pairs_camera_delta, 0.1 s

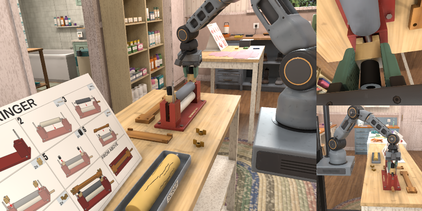R 150 -144 1179, 14 85 51, -91 -8 40, 32. Base. Camera 420, -6 -94 -34

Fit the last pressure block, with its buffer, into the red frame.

position x=+0 y=+5 z=+2 rotation rx=-0.4 ry=-0.1 rz=+0.2 grip=-32
